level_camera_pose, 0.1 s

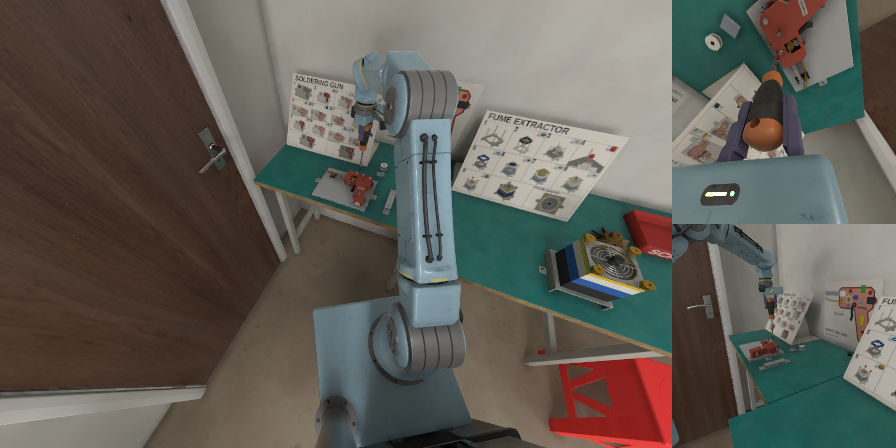R 90 461 692, -1 100 0, -65 -1 -76, 33. Head -9 55. Camera 687, 0 82 57, 100 0 0
R523615423499600500435499424033 E500500

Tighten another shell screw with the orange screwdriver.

R523615423499600500475500403000
